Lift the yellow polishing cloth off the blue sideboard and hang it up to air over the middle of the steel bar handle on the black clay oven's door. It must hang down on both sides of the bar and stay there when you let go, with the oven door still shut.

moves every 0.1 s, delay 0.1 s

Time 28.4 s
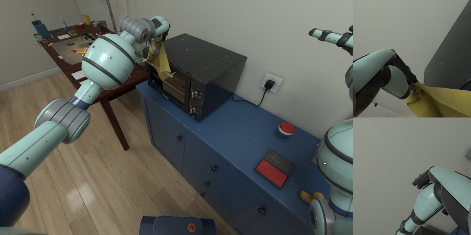C548 R591533344474495596596507527096t515488623i521606624m504606625r487607622e596609259 L484568420490573568435547440000t512463624i521450626m505448626r488453622e429574308

L496516493499500501500
L496515493
L496515494
L495515494
L495512494
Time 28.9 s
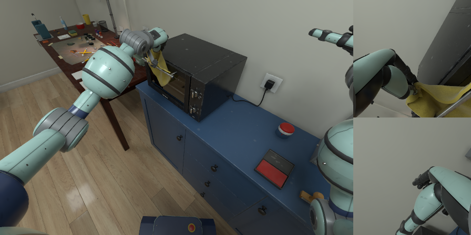C548 R591533344474495596596507527096t515488623i521606624m504606625r487607622e596609259 L482576417489573567434545440000t512463624i521450626m505448626r488453622e427578305

L497510495
L499505496
hold
hold
hold
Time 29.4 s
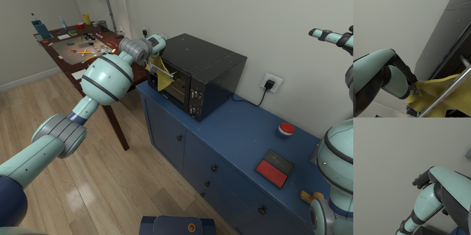C548 R591533344474495596596507527096t515488623i521606624m504606625r487607622e596609259 L480581416489573567434545440000t512463624i521450626m505448626r488453622e425581303

hold
hold
hold
hold
hold
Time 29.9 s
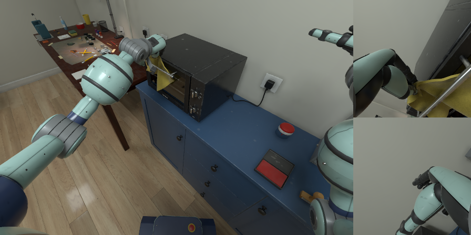C548 R591533344474495596596507527096t515488623i521606624m504606625r487607622e596609259 L480581416489573567434545440000t512463624i521450626m505448626r488453622e425581303

hold
hold
hold
L495502493501500499500
L489505487503500498500
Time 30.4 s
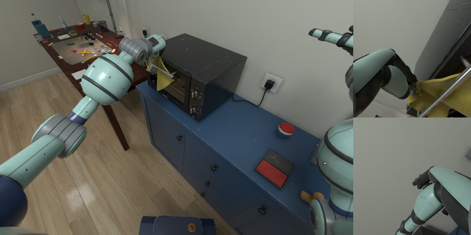C548 R591533344474495596596507527096t515488623i521606624m504606625r487607622e596609259 L480580416489573567434546440000t512463624i521450626m505448626r488453622e424582302

L484507484503500497500
L482508482503500496500
L482510483504500496500e484511486
L484513483504500496500
L486516485505500495500
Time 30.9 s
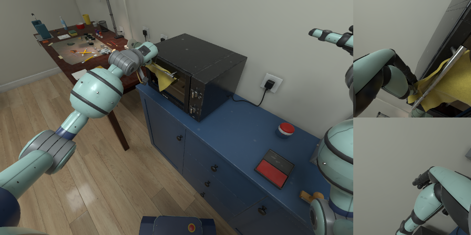C548 R591533344474495596596507527096t515488623i521606624m504606625r487607622e596609259 L472586408494569572438554443000t512463624i521450626m505448626r488453622e414591293

L488519487505500495500
L490522490504500495500
L493523493504500495500
L499524497503500497500
L503521500502500499500
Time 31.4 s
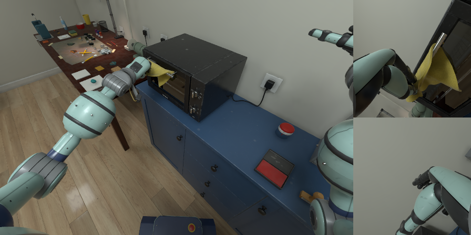C548 R591533344474495596596507527096t515488623i521606624m504606625r487607622e596609259 L467596404499564577443563447000t511462624i521450626m505448626r488453622e412599284

L505516501
L504512501
L502506500
hold
hold
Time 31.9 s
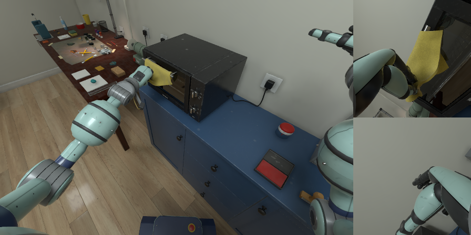C548 R591533344474495596596507527096t515488623i521606624m504606625r487607622e596609259 L468604405500563578443564448000t511462624i521450626m505448626r488453622e415603282

hold
hold
hold
hold
hold
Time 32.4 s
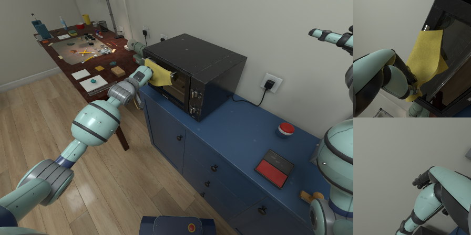C548 R591533344474495596596507527096t515488623i521606624m504606625r487607622e596609259 L468604405500563578443564448000t511462624i521450626m505448626r488453622e415603282

hold
L501499498
hold
hold
hold
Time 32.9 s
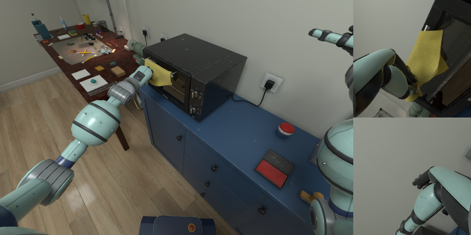C548 R591533344474495596596507527096t515488623i521606624m504606625r487607622e596609259 L468604405500563578443564448000t512462624i521450626m505448626r488453622e415603282

hold
hold
L499491499
L499483499
L499478500
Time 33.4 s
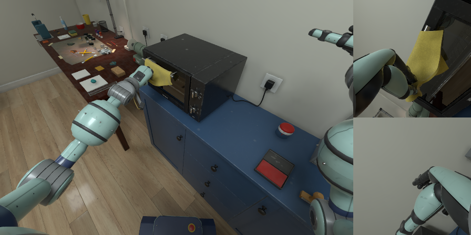C548 R591533344474495596596507527096t515488623i521606624m504606625r487607622e596609259 L468602405500563578443564448000t512462624i521450626m505448626r488453622e414601283

L500478501
L503479504499500500500
L507480506499500501500
L508482507499500501500
L506486506499500501500
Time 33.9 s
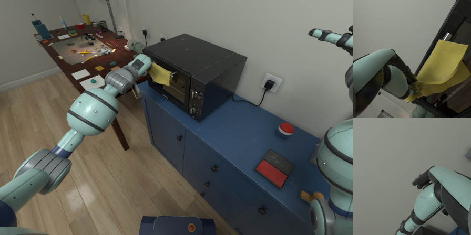C548 R591533344474495596596507527096t515488623i521606624m504606625r487607622e596609259 L470591408499563577443563448000t512462624i521450626m505448626r488453622e415596289

L499497499
L492509491501500499500
L490516489
L493519491501501499500
L498519496
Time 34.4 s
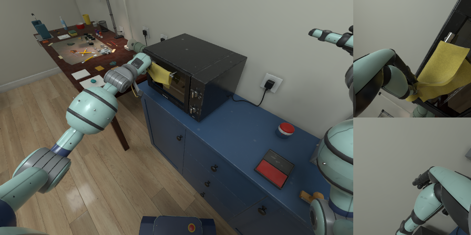C548 R591533344474495596596507527096t515488623i521606624m504606625r487607622e596609259 L468594407500563577443564448000t512462624i521450626m505448626r488453622e413598286

L502520500
L503517501
L503512500
L502506499
hold
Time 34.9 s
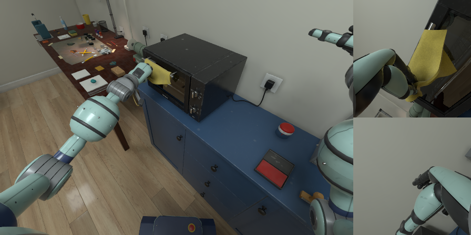C548 R591533344474495596596507527096t515488623i521606624m504606625r487607622e596609259 L468603407500563578443564448000t512462624i521450626m505448626r488453622e415601284

hold
hold
hold
hold
hold
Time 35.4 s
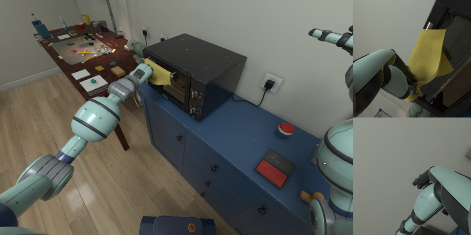C548 R591533344474495596596507527096t515488623i521606624m504606625r487607622e596609259 L468603408500563578443564448000t512462624i521450626m505448626r488453622e415601284

hold
hold
hold
hold
Lt508463480i497523488m500512493r500497500
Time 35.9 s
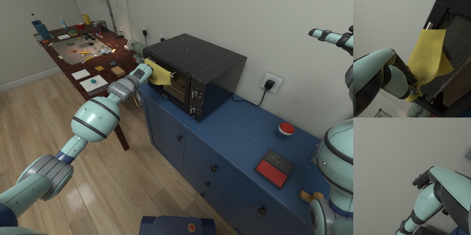C548 R591533344474495596596507527096t515488623i521606624m504606625r487607622e596609259 L468603408500563578443564448000t512462624i521450626m505448626r488453622e415601284

Lt505485494i499501499m499497498r499488501
Lt503515501i500477502m499477501r499471501
Lt503529501i499472501m500473500r499468501
Lt504533500i499470498m501477499r501479499
Lt501520499i500483497m500486498r501490498
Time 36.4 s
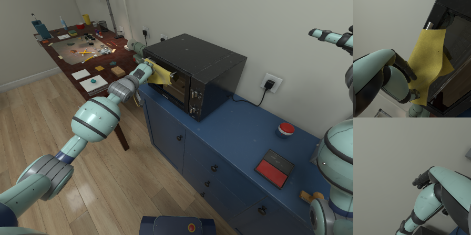C548 R591533344474495596596507527096t515488623i521606624m504606625r487607622e596609259 L468603408500563578443564448046t515485625i521424627m504423626r487421623e415601284

Lt500505499i500493498m500494499r501495499
hold
hold
hold
hold
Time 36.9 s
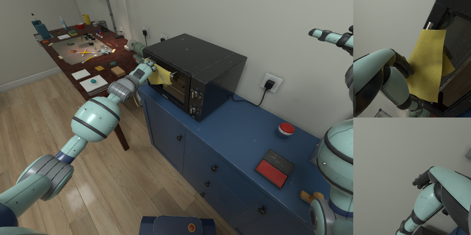C548 R591533344474495596596507527096t515488623i521606624m504606625r487607622e596609259 L468603408500563578443564448058t515490624i521417625m504417625r488417622e415601284

hold
hold
hold
hold
hold
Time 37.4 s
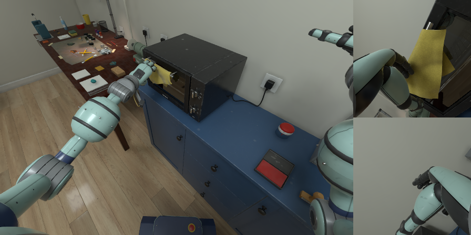C548 R591533344474495596596507527096t515488623i521606624m504606625r487607622e596609259 L468603408500563578443564448058t515490624i521417625m504417625r488417622e415601284

hold
hold
L497499491
L494499484i500500501
L492499480
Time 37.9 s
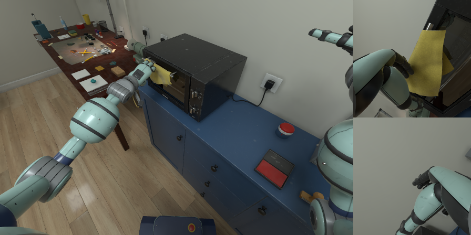C548 R591533344474495596596507527096t515488623i521606624m504606625r487607622e595609259 L466603405500563578443564448058t515490624i521417625m504417625r488417622e413602282

L492498479
L491497478
L491496476
L489495473
L487493468
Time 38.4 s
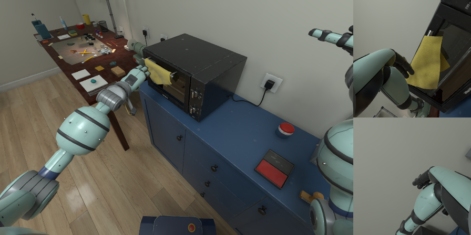C548 R591533344474495596596507527096t515488623i521606624m504606625r487607622e595609259 L462602393500563578443564448058t515490624i521417626m504417625r488417622e406605272

L485491464
L484490461
L485491463
L486493467
L488494473
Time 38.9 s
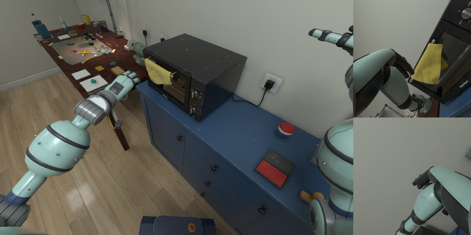C548 R591533344474495596596507527096t515488623i521606624m504606625r487607622e596609259 L453597374500563578443564448058t515490624i521417626m504417625r488417622e394605258

L491494477
L493496482
L495497487
L498498493
hold
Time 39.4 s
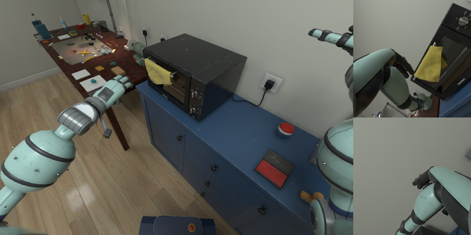C548 R591533344474495596596507527096t515488623i521606624m504606625r487607622e596609259 L450595366501563578443564448058t515490624i521417626m504417625r488417622e389604251

hold
hold
hold
hold
hold
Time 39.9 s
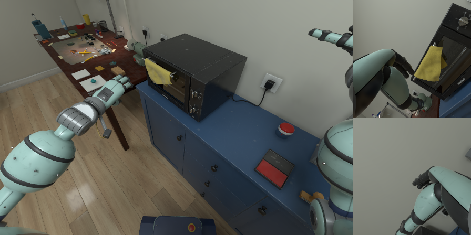C548 R591533344474495596596507527096t515488623i521606624m504606625r487607622e596609259 L450595366500563578443564448058t515490624i521417626m504417625r488417622e389604251

hold
hold
hold
hold
hold
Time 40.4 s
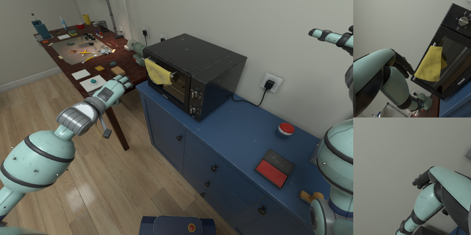C548 R591533344474495596596507527096t515488623i521606624m504606625r487607622e596609259 L450595366500563578443564448058t515490624i521417626m504417625r488417622e389604251

done
